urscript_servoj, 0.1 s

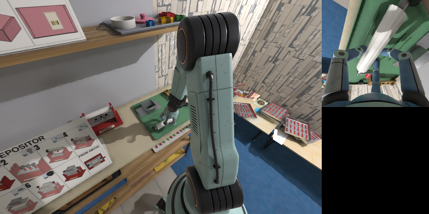R joints 35 22 130 51 14 -74, 350 -217 905, 26 -3 -97, 96 -14 26, 32, tips 0 -31 147, 16 13 144, -16 13 144. Torso joints 291. Base. Camera 29 154 1543, 49 -48 -73, -69 -72 0
servoj([0.6058, 0.3770, 2.2763, 0.8824, 0.2470, -1.2934])
rq_move(197)
set_thumb([0.000, -0.031, 0.147])
set_index([0.016, 0.013, 0.144])
set_middle([-0.016, 0.013, 0.144])
set_torso([0.291])
set_base([0.000, 0.000, 0.0000])

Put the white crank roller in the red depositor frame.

servoj([0.4891, 0.3041, 2.2682, 0.7005, 0.2426, -0.9981])
rq_move(226)
set_thumb([0.000, -0.011, 0.139])
set_index([0.004, 0.003, 0.136])
set_middle([-0.005, 0.003, 0.137])
set_base([0.000, 0.000, 0.0002])
